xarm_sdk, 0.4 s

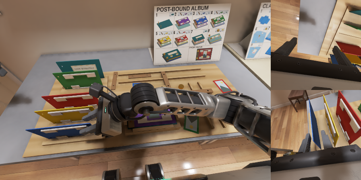R 269 125 117, 1 84 -55, 100 -1 0, 32. L 434 435 215, 0 0 -100, -1 -100 0, 110. Base. Head -7 52. Camera 115 -9 464, 61 -8 -79, -12 -99 0
right.set_servo_cartesian([268.7, 125.3, 117.5, -179.8, -56.7, 89.4])
right.set_gripper_position(247)
left.set_servo_cartesian([433.8, 434.7, 214.8, 179.9, 0.2, -0.8])
left.set_gripper_position(850)
base.move(0.0, 0.0, 0.0)
head.move(-7.0, 51.8)

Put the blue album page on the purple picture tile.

right.set_servo_cartesian([268.4, 131.4, 113.5, -179.8, -56.7, 89.1])
left.set_servo_cartesian([433.8, 434.6, 214.9, 179.9, 0.2, -0.8])
base.move(0.1, 0.0, 0.0)
